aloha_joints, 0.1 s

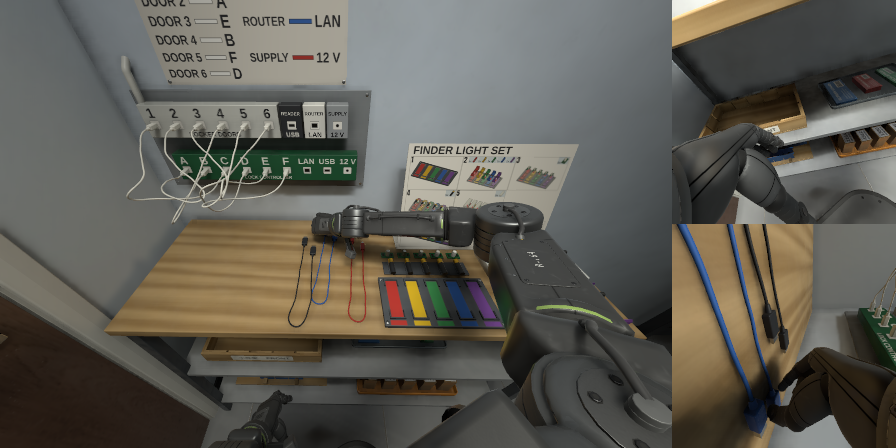R joints 77 51 -96 95 31 -33 2, 645 -228 836, 60 -36 -71, 51 86 0, 10, tips 13 23 104, 13 55 105, 5 37 62, -8 34 56, -18 33 50. L joints -29 4 -26 126 0 -68 23, 265 17 661, -23 -32 -92, -97 13 20, 81, tips 13 10 103, 18 -89 104, 3 -90 105, -11 -90 102, -24 -88 86. Torso joints 646. Base. Head -24 40. Camera 130 -36 1326, 70 -31 -64, -41 -91 0
[-0.505, 0.063, -0.452, 2.204, -0.001, -1.194, 0.400, 1.00, 0.013, 0.010, 0.103, 0.018, -0.089, 0.104, 0.003, -0.090, 0.105, -0.011, -0.090, 0.102, -0.024, -0.088, 0.086, 1.339, 0.891, -1.674, 1.654, 0.547, -0.571, 0.044, 0.13, 0.013, 0.023, 0.104, 0.013, 0.055, 0.105, 0.005, 0.037, 0.062, -0.008, 0.034, 0.056, -0.018, 0.033, 0.050, 0.646, 0.000, 0.000, 0.000, -0.420, 0.699]

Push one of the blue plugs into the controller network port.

[-0.506, 0.063, -0.452, 2.204, -0.001, -1.194, 0.400, 1.00, 0.013, 0.010, 0.103, 0.018, -0.089, 0.104, 0.003, -0.089, 0.105, -0.011, -0.090, 0.102, -0.024, -0.088, 0.086, 1.329, 0.888, -1.671, 1.649, 0.536, -0.566, 0.049, 0.14, 0.013, 0.023, 0.104, 0.013, 0.056, 0.105, 0.005, 0.036, 0.062, -0.008, 0.034, 0.056, -0.018, 0.033, 0.050, 0.646, 0.000, 0.000, 0.000, -0.419, 0.699]
